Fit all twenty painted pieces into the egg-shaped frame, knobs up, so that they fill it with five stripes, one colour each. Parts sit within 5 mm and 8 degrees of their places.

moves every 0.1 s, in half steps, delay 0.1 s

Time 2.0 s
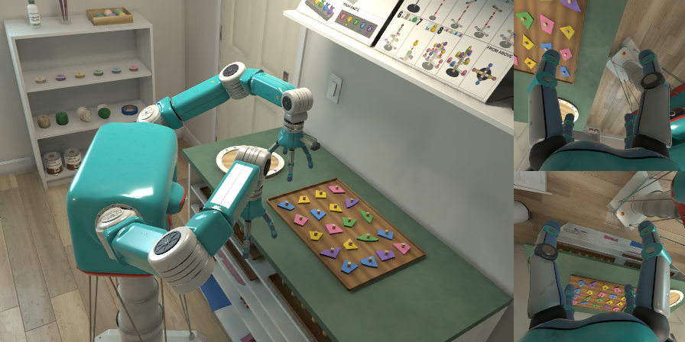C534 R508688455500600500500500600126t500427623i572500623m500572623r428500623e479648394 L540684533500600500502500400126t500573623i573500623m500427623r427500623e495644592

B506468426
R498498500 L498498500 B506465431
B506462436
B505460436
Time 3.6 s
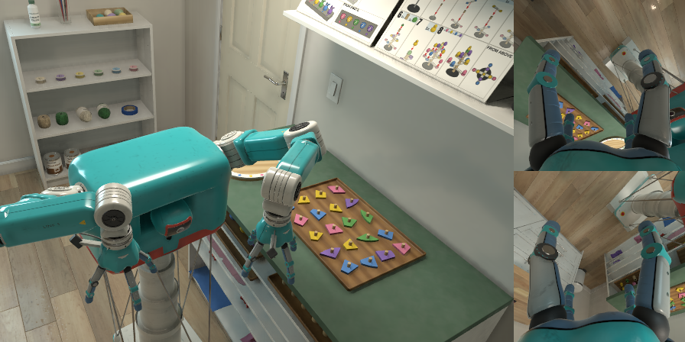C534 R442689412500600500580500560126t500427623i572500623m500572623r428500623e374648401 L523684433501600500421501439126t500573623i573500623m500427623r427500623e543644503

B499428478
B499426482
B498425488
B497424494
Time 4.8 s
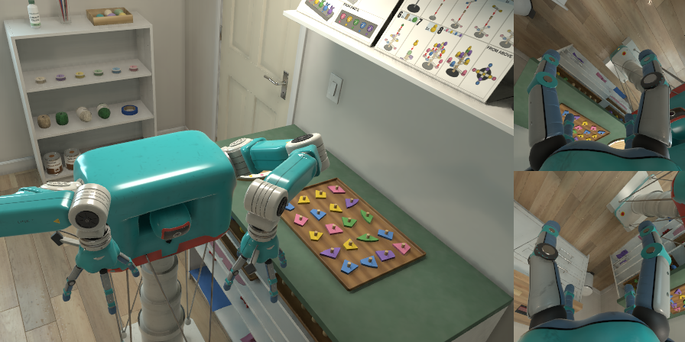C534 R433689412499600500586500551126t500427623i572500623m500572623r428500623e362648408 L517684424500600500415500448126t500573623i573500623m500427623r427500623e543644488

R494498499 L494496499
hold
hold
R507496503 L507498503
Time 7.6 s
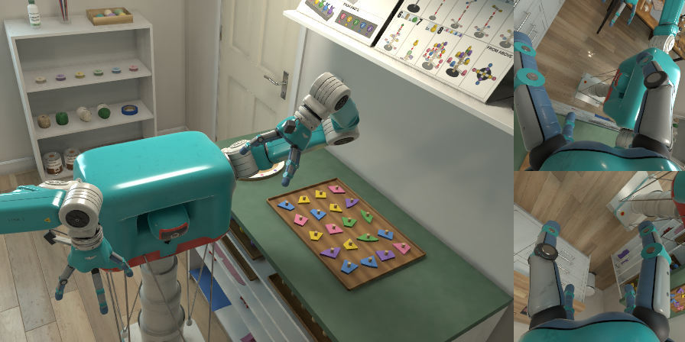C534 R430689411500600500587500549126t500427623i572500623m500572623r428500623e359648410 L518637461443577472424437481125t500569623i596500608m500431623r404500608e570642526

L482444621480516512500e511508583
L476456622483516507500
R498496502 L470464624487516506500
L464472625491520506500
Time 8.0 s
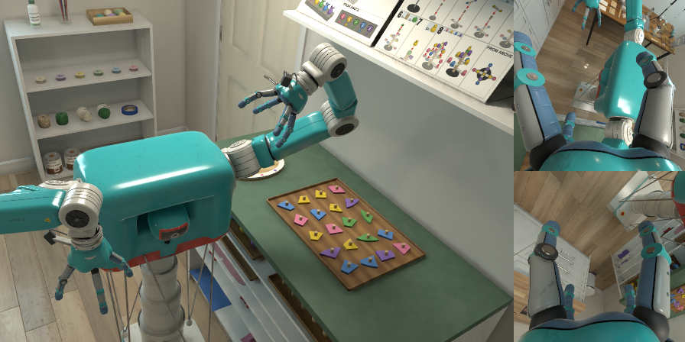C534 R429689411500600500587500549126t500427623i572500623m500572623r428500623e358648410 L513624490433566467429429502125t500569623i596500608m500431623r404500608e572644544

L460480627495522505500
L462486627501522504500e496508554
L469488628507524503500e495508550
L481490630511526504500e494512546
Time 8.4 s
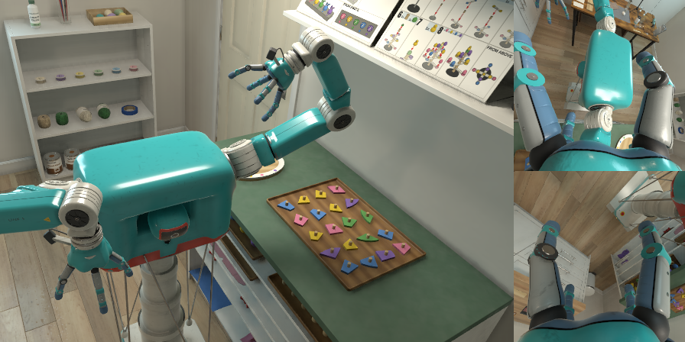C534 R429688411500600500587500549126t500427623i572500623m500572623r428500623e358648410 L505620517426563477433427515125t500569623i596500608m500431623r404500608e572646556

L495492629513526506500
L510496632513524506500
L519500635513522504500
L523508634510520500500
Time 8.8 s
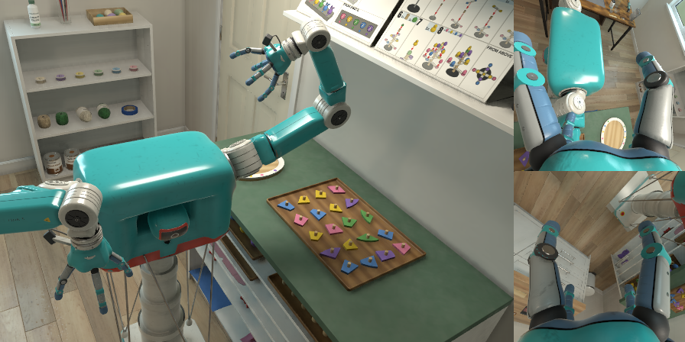C534 R429689411500600500587500549126t500427623i572500623m500572623r428500623e358648410 L504620546421562496439423520125t500569623i596500608m500431623r404500608e571650567

L526514629508518499500
L526522627505516495500
L524530620503514493500
L515528593501510494500e482532546
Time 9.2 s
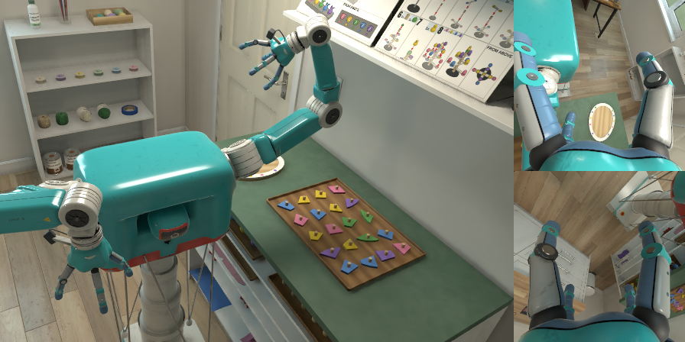C534 R429688411500600500587500549126t500427623i572500623m500572623r428500623e358648410 L509624574423563508440424524125t500569623i596500608m500431623r404500608e568658580

L510524565499506494500e499526516
L507522552499504494500e508522501
L507522552499504494500e509518496
L504532568499504492500e509520496
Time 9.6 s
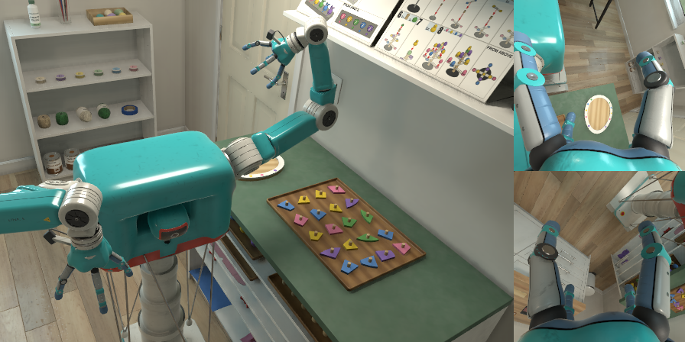C534 R429689411500600500587500549126t500427623i572500623m500572623r428500623e358648410 L512630589426566511438426527125t500569623i596500608m500431623r404500608e566664586

L502548589497506486500e506524501
L500562600495506485500e503526506
L498570602495504483500e500530510
L494580601494502479500e493528518
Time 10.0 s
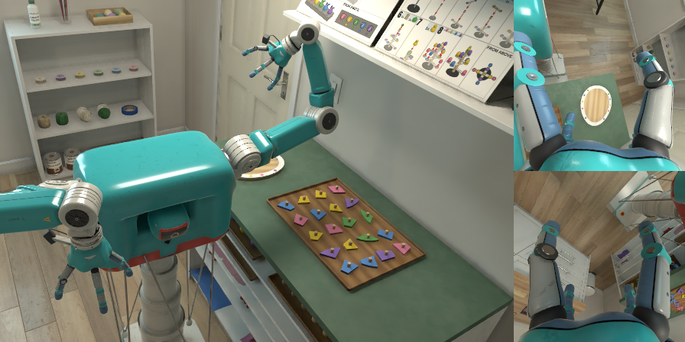C534 R429688411500600500587500549126t500427623i572500623m500572623r428500623e358648410 L512640605432572512433432531125t500569623i596500608m500431623r404500608e568669586

L488590598493500475500e486528525
L481598593495498472500e484524525
L473600586495496472500e490500512
L473592572495494474500e498480498
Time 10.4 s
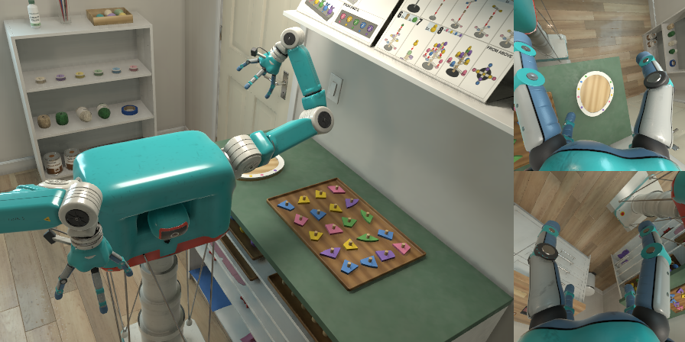C534 R429688411500600500587500549126t500427623i572500623m500572623r428500623e358648410 L509662628448585507421449533125t500569623i596500608m500431623r404500608e565674591

L480568548498494480500
L483548532499496484500
L487542527499496486500e493470497
L488540525500496488500e485506519
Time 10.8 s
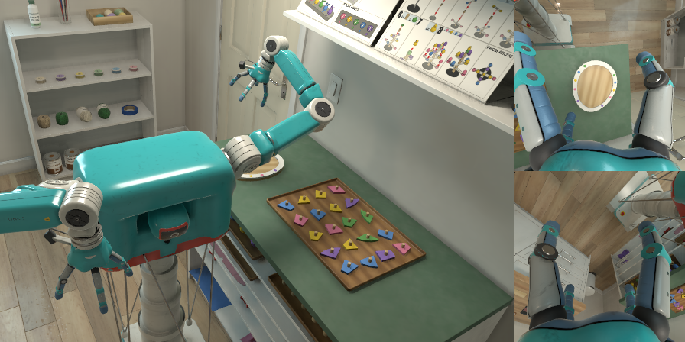C534 R429688411500600500587500549126t500427623i572500623m500572623r428500623e358648410 L505677637461592503413462531125t500569623i596500608m500431623r404500608e565668589

L483544528500494488500e476534537
L474568537498492478500e464538547
L461594544498486470500e451532554
L454602539500482465500e450526548
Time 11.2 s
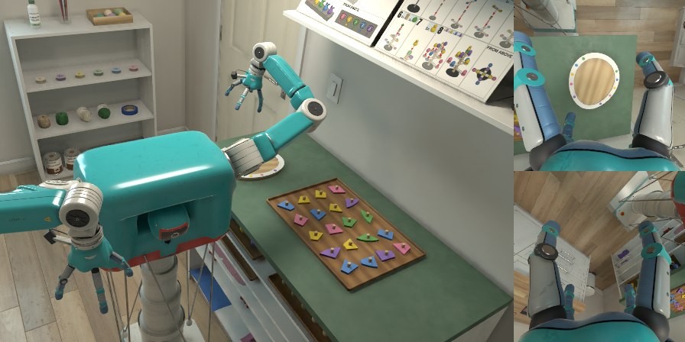C534 R429688411500600500587500549126t500427623i572500623m500572623r428500623e358648410 L501690644474596500407475525125t500569623i596500608m500431623r404500608e560672596

L457598532502480465500e451520542
L469572522503484473500e461508530
L480546514503490483500e475500517
L489526508502494489500e485498509
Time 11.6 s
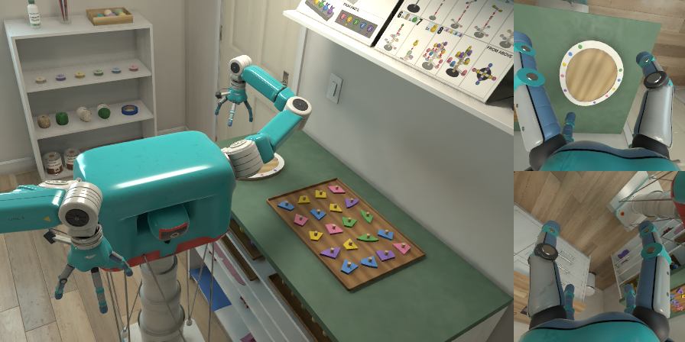C534 R429688411500600500587500549126t500427623i572500623m500572623r428500623e358648410 L493709650496600499401496513125t500569623i596500608m500431623r404500608e549676605

L491518504501496494500e487498508
L494508503501498496500e494496503
Le502494498
hold
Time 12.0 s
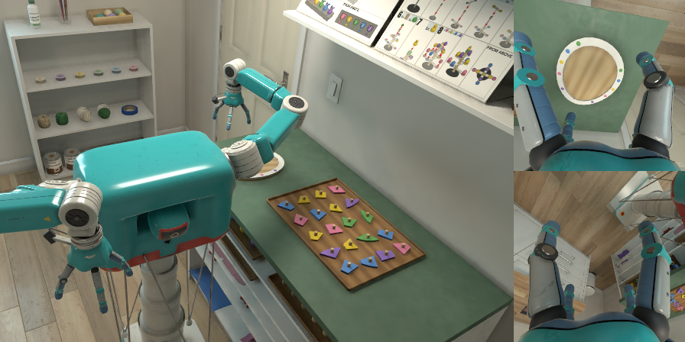C534 R429688411500600500587500549126t500427623i572500623m500572623r428500623e358648410 L492712651501600500400501510125t500569623i596500608m500431623r404500608e546676607

hold
hold
hold
hold
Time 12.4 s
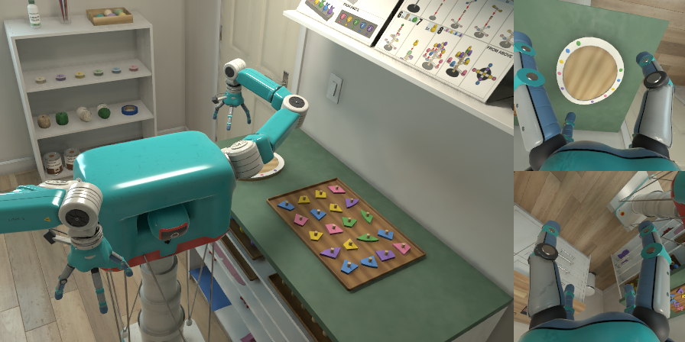C534 R429688411500600500587500549126t500427623i572500623m500572623r428500623e358648410 L492712651501600500400501510125t500569623i596500608m500431623r404500608e547675607

hold
hold
L500496502
hold
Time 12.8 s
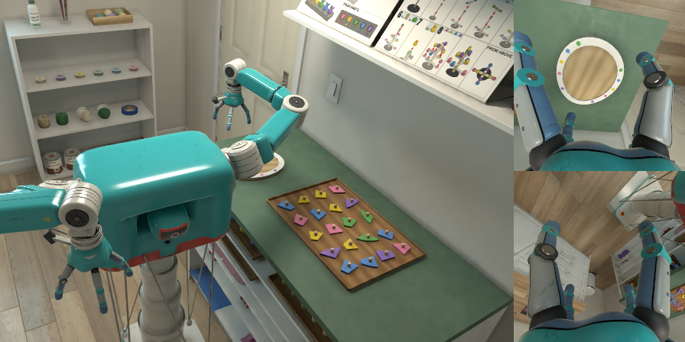C534 R429688411500600500587500549126t500427623i572500623m500572623r428500623e358648410 L492712651501600500400501510125t500569623i596500608m500431623r404500608e547675607

hold
hold
L501482496t500494500m500504500
L508466490e508478490
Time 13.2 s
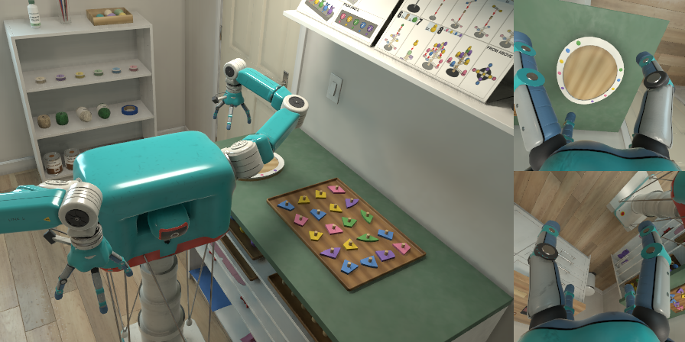C534 R429688411500600500587500549126t500427623i572500623m500572623r428500623e358648410 L492712651501600500400501510125t500569623i596500608m500431623r404500608e546675607

L522454476500500502500m500504500e524468477
L537452459t500500501m500501500
L558458439t500494502i498500502m500511502r502500502
L573468423t500499500i501500500m500502500r499500500
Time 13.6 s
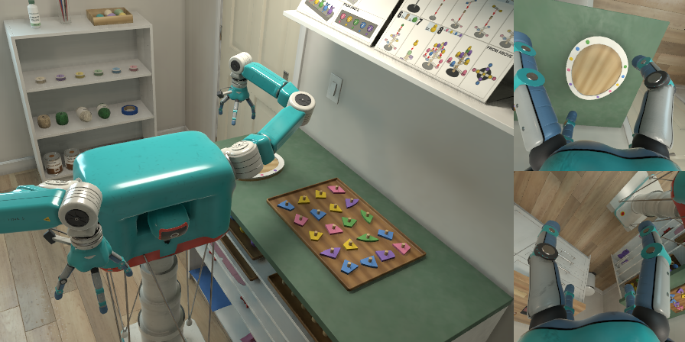C534 R429688411500600500587500549126t500427623i572500623m500572623r428500623e358648410 L498703644500600500400500510115t500564624i596500608m500436624r404500608e551670602

L583482411t500495501i499500501m500510502r501500501
L589492406t500487500i496500503m500521500r504500503
L590498404t500499500i499500500m500502500r501500500
L590498404t500505498i503500497m500492498r497500497e549452355
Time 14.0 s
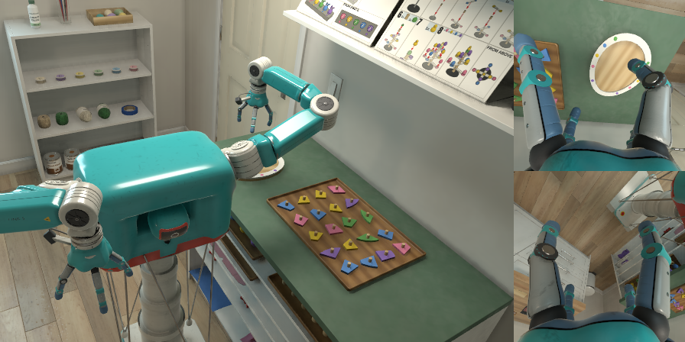C534 R429688411500600500587500549126t500427623i572500623m500572623r428500623e358648410 L516700625500600501400500510091t500555625i593500612m500450625r408500612e568660581

L590498404
L590498404498500498500i506500495r494500495
L590498404i503500497r497500497
L590498406i503500497r497500497
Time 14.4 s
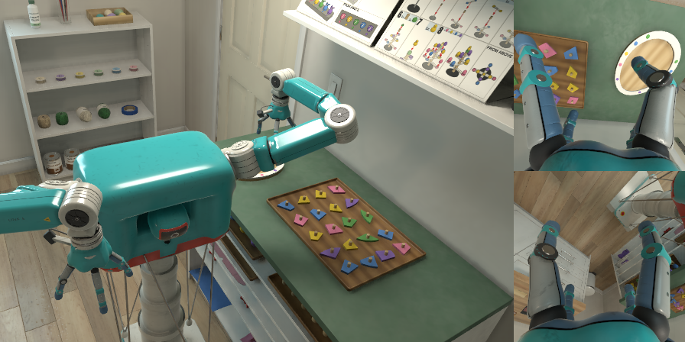C534 R429688411500600500587500549126t500427623i572500623m500572623r428500623e358648410 L536700604500600500400500510111t500563623i595500610m500439624r406500610e577653549

L590498404i501500499r499500499
L587498407
L577498419
L565498433e472516414
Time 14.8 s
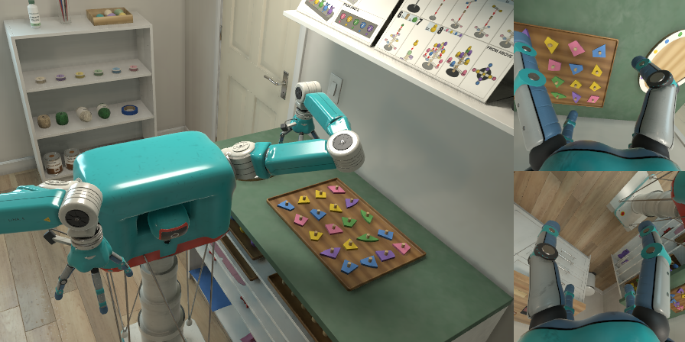C534 R429689411500600500587500549126t500427623i572500623m500572623r428500623e358648410 L555700584500600500400500510112t500563623i596500608m500438623r404500608e576658519

L548498451e468496435
L536496465e469484453
L523496480e481490473
L514498487e491500485
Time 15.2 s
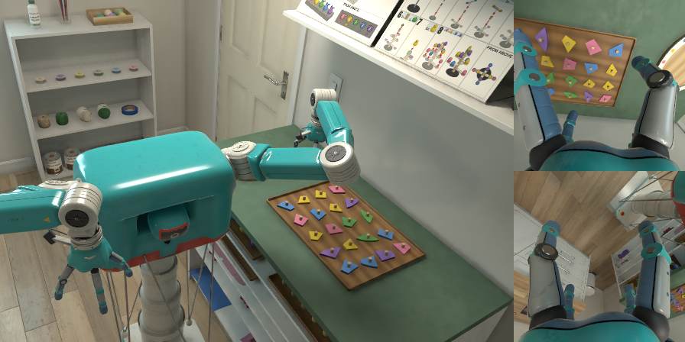C534 R429688411500600500587500549126t500427623i572500623m500572623r428500623e358648410 L565699574500600500400500510112t500563623i596500608m500438623r404500608e570659504

Le497502492
L502498500
hold
hold
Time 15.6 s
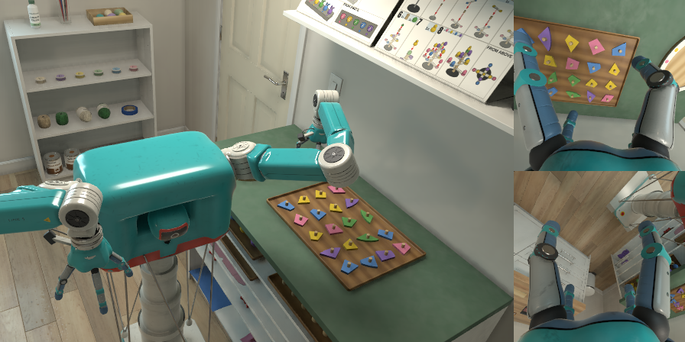C534 R429689411500600500587500549126t500427623i572500623m500572623r428500623e358648410 L566699573500600500400500510112t500563623i596500608m500438623r404500608e569659502

hold
hold
L511498494500504500500t500491501m500508500
L526498487500508500500t500487501m500511500
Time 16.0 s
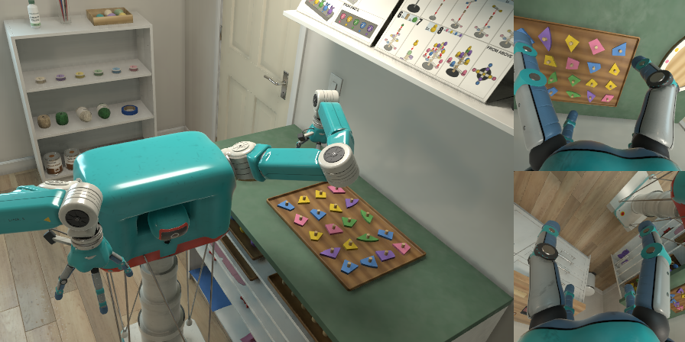C534 R429688411500600500587500549126t500427623i572500623m500572623r428500623e358648410 L567699573500600500400500510112t500563623i596500608m500438623r404500608e569659502

L543498482500516500500t500488500m500511500
L556498475500524500500m500511500
L570498469500536500500t500497500m500505500
L579498465500544500500t500497500m500505500
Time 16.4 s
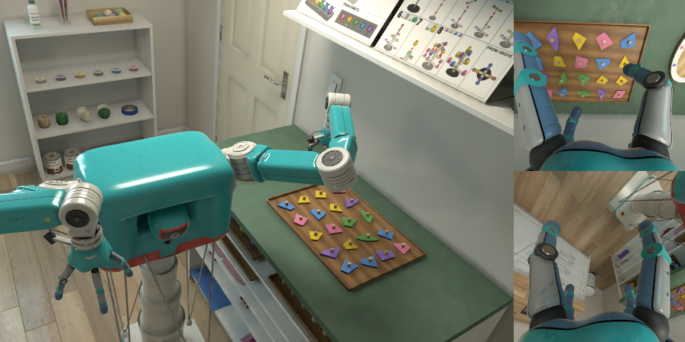C534 R429688411500600500587500549126t500427623i572500623m500572623r428500623e358648410 L577699568500600500403500524086t500550623i596500608m500450623r404500608e567661498

L583498462500548498500t500495500m500504500
L585500462500552498500t500501500m500506500
L583504464500550500500t500492499i497500503m500520497r503500503
L581512465500546500500t500498500i500500499m500501500r500500499
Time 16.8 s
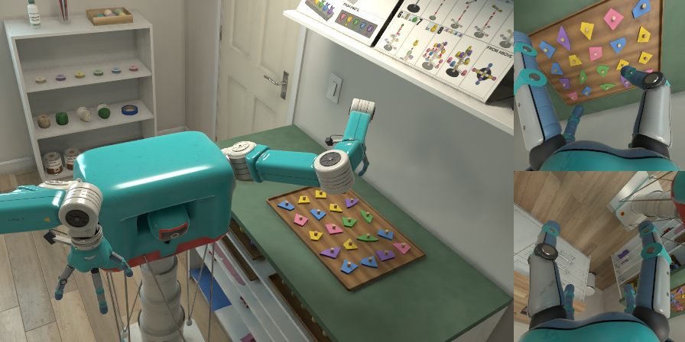C534 R429689411500600500587500549126t500427623i572500623m500572623r428500623e358648410 L593700561500600500416500554079t500547623i596500608m500455623r404500608e565661495

L573520468500536498500t500490499i498500501m500511498r502500501
L562528472498526498500t500501500i501500499m500491501r499500499
L541530482500516498500
L525528491i502500498m500492501r498500498
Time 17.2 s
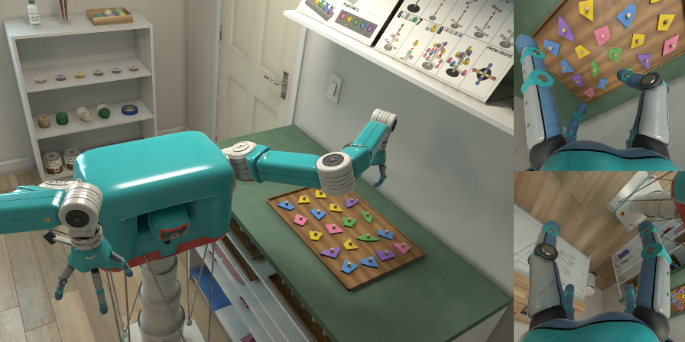C534 R429689411500600500587500549126t500427623i572500623m500572623r428500623e358648410 L610705553499600500435500576066t500541623i593500611m500462623r407500611e566663496

L511518496500502500500i503500497r497500497
L504510499i503500497r497500497
L500506502i503500497r497500497
hold
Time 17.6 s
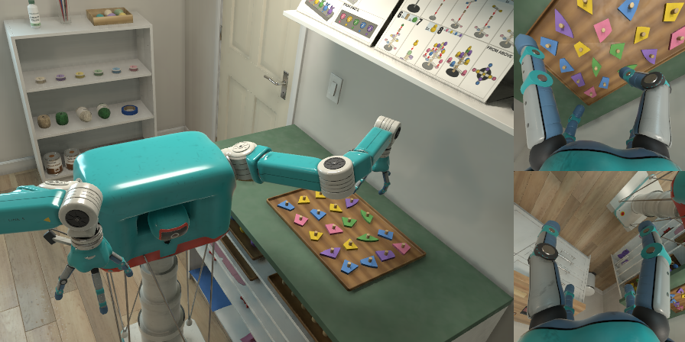C534 R429688411500600500587500549126t500427623i572500623m500572623r428500623e358648410 L612709552500600500436500577075t500544623i593500611m500456623r407500611e568665496

L498498500i503500497r497500497
hold
hold
hold
L506498499500508500500t500492500m500508500
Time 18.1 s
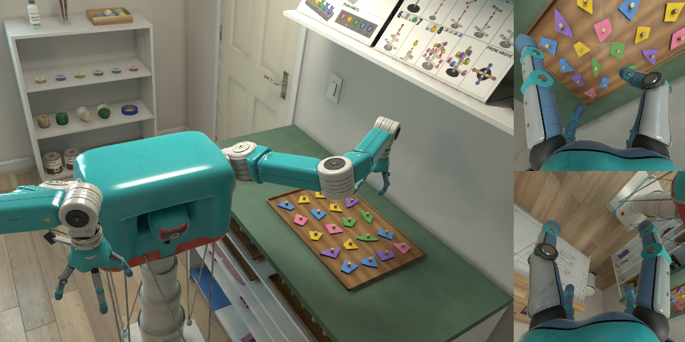C534 R429689411500600500587500549126t500427623i572500623m500572623r428500623e358648410 L612709552500600500436500577075t500544623i593500611m500456623r407500611e567666496

L513498495500516500500t500488500m500512500
L517498495500528500500t500488500m500512500
L519498494500540500500t500488500m500512500
L519504494500550500500t500488500m500513500
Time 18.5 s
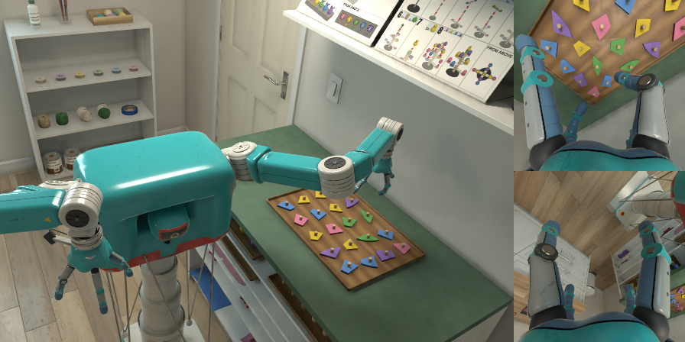C534 R429689411500600500587500549126t500427623i572500623m500572623r428500623e358648410 L615709551500600500446500584056t500534623i593500611m500465623r407500611e568665497

L521516492500556500500t500488500m500513500
L521546492500550500500t500493500m500508499
L517576495500540500500t500492497i502500498m500512495r498500498
L514592497500524500500t500497500i503500497m500504500r497500497e510536498
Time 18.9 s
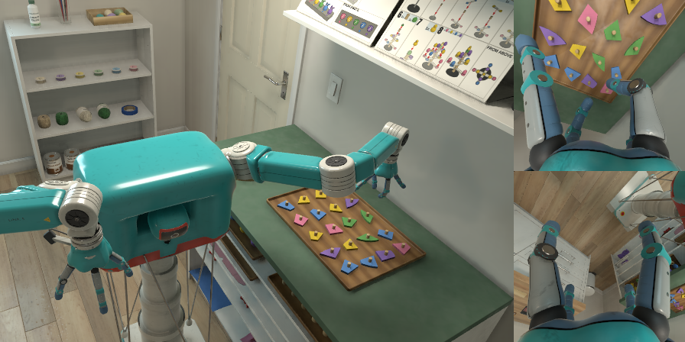C534 R429688411500600500587500549126t500427623i572500623m500572623r428500623e358648410 L619712549500600500477500597032t500522623i593500611m500477624r407500611e569666498

L510594498500510498500t500494498m500509497r497500498
L506592499t500487493i501500499m500519490r499500499
L504592499500500500500t500499500i504500497m500502500r496500497
L502586500t500494497i502500498m500509495r499500499
